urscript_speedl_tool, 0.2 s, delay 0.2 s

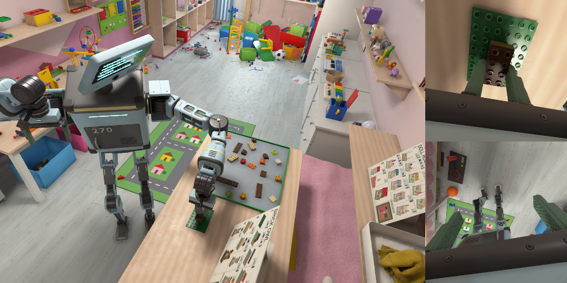R -540 656 719, 0 100 0, -98 0 -21, 110. L 27 1036 700, 0 100 1, -94 -1 35, 30. Base. Camera 1081, 5 65 76, 100 -8 0

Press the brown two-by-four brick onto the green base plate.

speedl(in_tool([0.000, 0.000, 0.000, 0.00, 0.00, 0.00]), a=5) # right
rq_move(0) # right
speedl(in_tool([0.007, -0.003, 0.036, 0.04, 0.01, -0.04]), a=5) # left
rq_move(255) # left
set_base([0.000, 0.000, 0.00])
